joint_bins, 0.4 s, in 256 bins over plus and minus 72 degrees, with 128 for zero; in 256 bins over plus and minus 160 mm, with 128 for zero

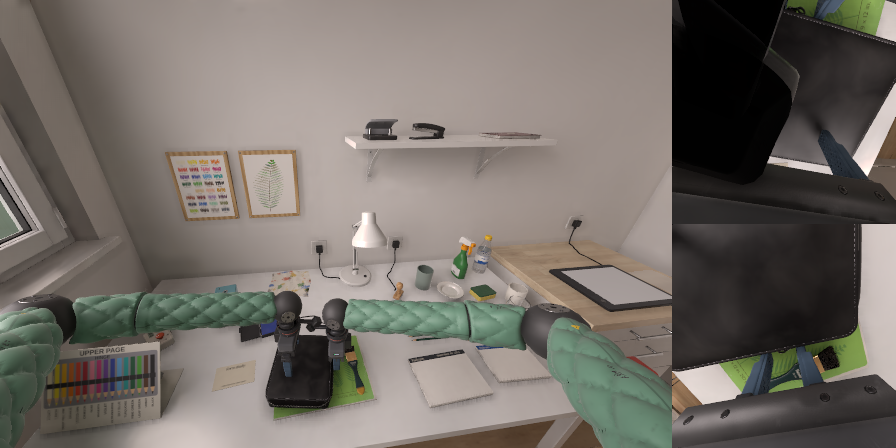R joints 71 20 -99 100 68 -78 -13, 661 84 46, 0 0 -100, 99 11 0, 32. L joints 67 53 -92 116 68 -78 -18, 634 225 79, -1 0 -100, -99 -11 1, 100. Torso joints 740. Base. Camera 153 15 792, 89 13 -43, 14 -99 0

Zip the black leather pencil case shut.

125 132 128 139 124 130 135 74 128 128 128 128 128 128 128 233 127 128 128 128
